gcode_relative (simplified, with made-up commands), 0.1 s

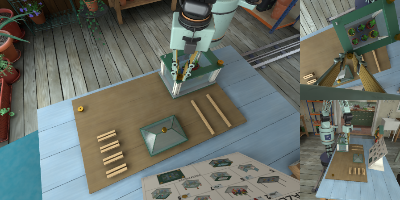R 703 209 177, 0 0 -100, -57 82 0, 24. Base. Camera 1099 393 680, -37 -34 -86, -66 75 -1

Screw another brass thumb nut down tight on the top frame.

G91 G1 X0.0 Y0.0 Z0.0 A0.0 B0.0 C-9.1 S20.5
